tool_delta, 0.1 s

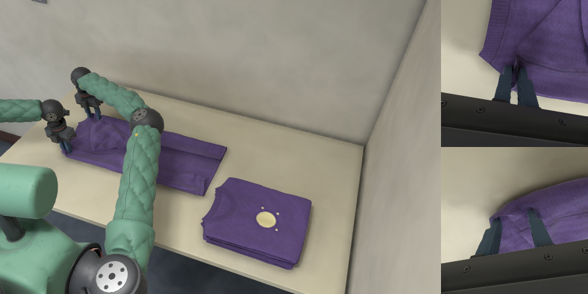R -544 1165 1351, 5 100 -2, 94 -6 -34, 40. L -612 1177 1146, 5 100 -2, 94 -5 -34, 11. Base. Camera 1192, 2 71 71, 100 -3 0

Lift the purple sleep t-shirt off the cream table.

R501497500499500500500 L500500503500500500498 B500500500
